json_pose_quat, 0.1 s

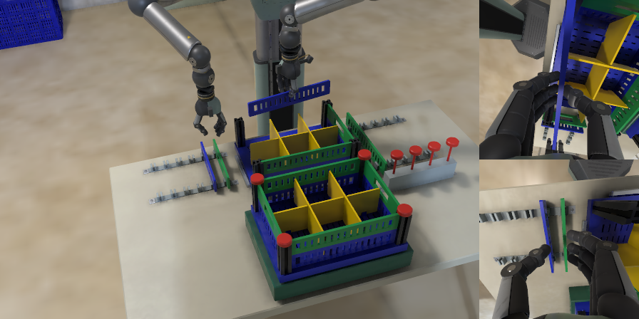R 448 -349 164, -1 2 -100, -15 99 2, 26, tips 0 -23 145, 23 21 147, 0 21 147, -23 21 147. L 363 -43 236, -6 0 -100, 96 27 -6, 2, tips 0 13 144, 23 -6 147, 0 -6 146, -23 -7 146. Base. Camera 1978 -349 1314, -76 5 -65, 11 99 -6
{"right": {"position": [0.448, -0.349, 0.164], "rotation": [0.004, 0.074, -0.997, -0.011], "gripper": 0.026, "thumb": [0.000, -0.023, 0.145], "index": [0.023, 0.021, 0.147], "middle": [0.000, 0.021, 0.147], "ring": [-0.023, 0.021, 0.147]}, "left": {"position": [0.363, -0.043, 0.236], "rotation": [0.025, -0.603, -0.798, 0.016], "gripper": 0.002, "thumb": [0.000, 0.013, 0.144], "index": [0.023, -0.006, 0.147], "middle": [0.000, -0.006, 0.146], "ring": [-0.023, -0.007, 0.146]}, "base": [0.000, 0.000, 0.000]}

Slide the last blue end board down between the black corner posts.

{"right": {"position": [0.450, -0.378, 0.120], "rotation": [0.004, 0.079, -0.997, -0.003], "thumb": [0.000, -0.024, 0.145], "ring": [-0.023, 0.022, 0.146]}, "left": {"position": [0.358, -0.065, 0.223], "rotation": [0.022, -0.643, -0.765, 0.022], "gripper": 0.000, "thumb": [0.000, -0.013, 0.129], "index": [0.023, 0.011, 0.138], "middle": [0.000, 0.011, 0.138], "ring": [-0.023, 0.009, 0.139]}}
